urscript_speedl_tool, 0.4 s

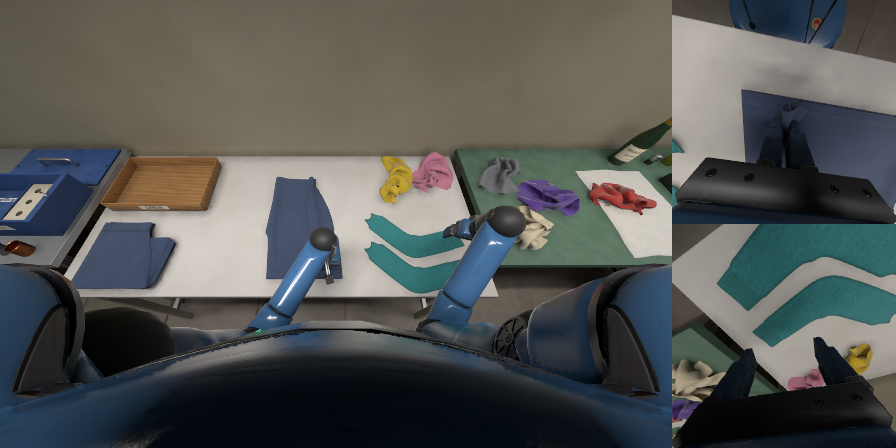R 408 659 331, 8 95 30, -97 -1 26, 80. L -36 797 278, 0 100 0, -100 0 0, 12. Base. Head 0 60. Camera 821, 0 87 50, 100 0 0

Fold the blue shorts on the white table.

speedl(in_tool([0.000, 0.000, 0.000, 0.00, 0.00, 0.00]), a=5) # right
rq_move(39) # right
speedl(in_tool([0.000, -0.005, 0.003, 0.00, 0.00, 0.00]), a=5) # left
rq_move(163) # left
set_base([0.000, 0.000, 0.000])
set_head([0.00, 0.00])
